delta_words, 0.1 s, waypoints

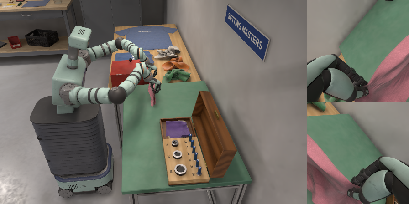R -4 896 1308, -6 100 -1, 99 6 15, 0, tips 12 31 104, 20 40 105, 4 40 105. L -23 896 1491, -5 100 0, -100 -5 -8, 0, tips 12 -30 105, 18 -40 105, 3 -40 105. Base. Camera 1847, -1 60 80, 100 2 0

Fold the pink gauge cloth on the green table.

R right 16 down 12 away 2 tipaway 1 tipright 3 open 1t501511496i497492496m500499499 L right 16 down 13 away 2 tipright 3t501487496i499507497m500503498 B500500500
